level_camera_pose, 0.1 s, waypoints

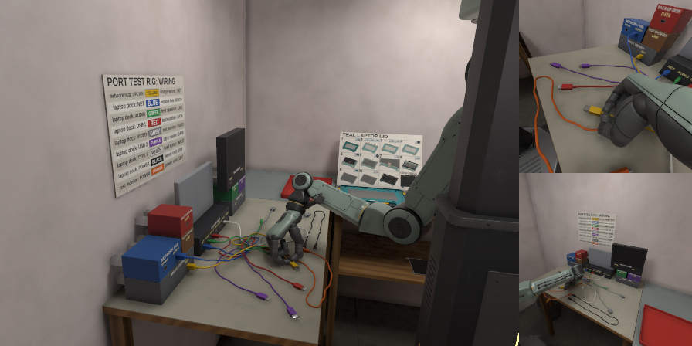R 98 547 919, 23 90 -37, -92 7 -39, 0, tips 22 45 128, 25 64 131, 8 53 81, -13 49 73. Base. Camera 545, 0 27 96, 100 -1 0
R524637480523590463408507461000t500500500i500500500m500500500r500500500 B500500500

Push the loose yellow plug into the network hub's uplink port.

R524636480t500504498i500496498m500500501r500500501
